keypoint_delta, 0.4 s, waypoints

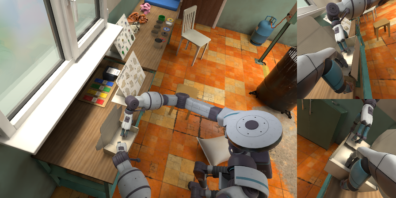R 9 1304 738, 1 100 3, -33 4 -94, 53, tips 21 20 153, 29 96 154, 6 91 154. L -12 1255 520, 0 100 1, 19 1 -98, 66, tips 22 -15 153, 30 -95 154, 6 -109 155. Base. Camera 1328, 10 77 63, 99 -13 0

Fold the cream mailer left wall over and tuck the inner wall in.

R499516499498498494508501522t500505499i501494500m500501500 L472506515480499504522499496t500495500i500500500m500498500 B500500500
